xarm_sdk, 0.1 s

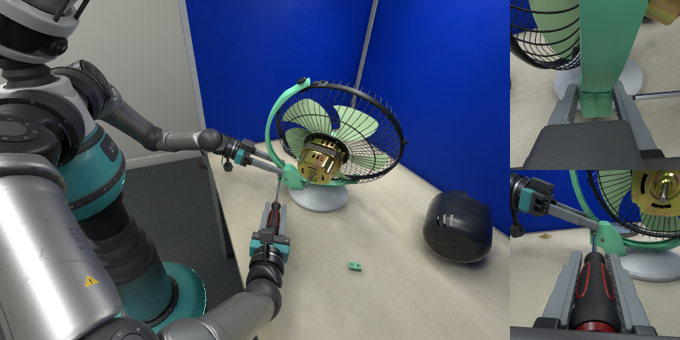R 421 -117 79, 46 89 1, 88 -46 -8, 30. L 495 37 90, 84 -42 -35, -45 -89 0, 38. Camera 256 -515 507, 22 78 -58, 95 -30 -3
right.set_servo_cartesian([420.9, -116.9, 79.2, -84.2, -85.5, -33.2])
right.set_gripper_position(315)
left.set_servo_cartesian([494.8, 37.2, 90.1, -179.3, -69.5, -27.4])
left.set_gripper_position(407)

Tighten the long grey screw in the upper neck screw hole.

right.set_servo_cartesian([420.2, -116.3, 79.1, 89.2, -64.2, -206.1])
right.set_gripper_position(0)
left.set_servo_cartesian([493.5, 34.6, 90.1, -180.0, -69.8, -27.6])
left.set_gripper_position(276)
